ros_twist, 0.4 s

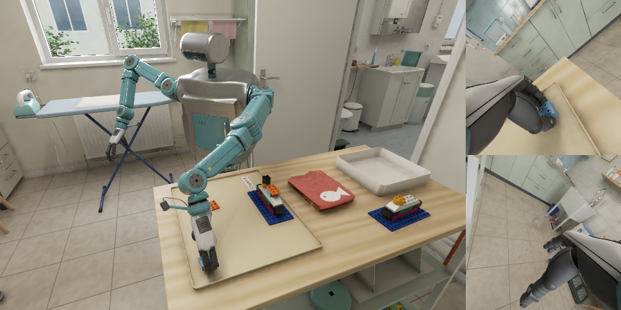R 322 -467 -4, 0 0 -100, 100 0 0, 96, tips 15 -12 123, 21 106 124, 4 106 125. L 746 293 24, 0 0 -100, -64 -77 0, 26, tips 15 -25 124, 21 -66 125, 4 -66 125. Base. Camera 1133 554 604, -80 -36 -47, -40 92 -1

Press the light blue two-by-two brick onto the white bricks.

right_twist: {linear: {x: 0.000, y: 0.000, z: 0.000}, angular: {x: 0.00, y: 0.00, z: 0.00}}
right_gripper: {position: 0.096}
right_thumb: {thumb_x: 0.000, thumb_y: 0.000, thumb_z: 0.000}
right_index: {index_x: 0.000, index_y: 0.000, index_z: 0.000}
right_middle: {middle_x: 0.000, middle_y: 0.000, middle_z: 0.000}
left_twist: {linear: {x: -0.018, y: 0.024, z: 0.163}, angular: {x: 0.00, y: 0.00, z: 0.00}}
left_gripper: {position: 0.011}
left_thumb: {thumb_x: 0.000, thumb_y: 0.000, thumb_z: 0.000}
left_index: {index_x: -0.001, index_y: 0.002, index_z: -0.003}
left_middle: {middle_x: 0.001, middle_y: 0.004, middle_z: -0.001}
cmd_vel: {linear: {x: 0.000, y: 0.000}, angular: {z: 0.000}}
